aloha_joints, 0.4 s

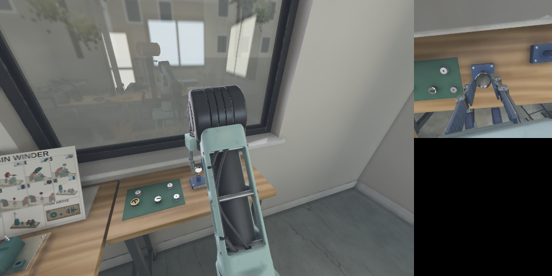R joints 6 30 -8 85 4 66 -18, 559 -111 107, 0 0 -100, 5 -100 0, 40. Torso joints 228. Base. Camera 3 97 592, 80 -37 -48, -42 -91 0
[0.108, 0.517, -0.141, 1.480, 0.075, 1.149, -0.314, 0.29, 0.228, 0.000, 0.000, 0.000]

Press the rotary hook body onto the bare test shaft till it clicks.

[0.104, 0.517, -0.143, 1.504, 0.075, 1.117, -0.305, 0.22, 0.228, 0.000, 0.000, 0.000]
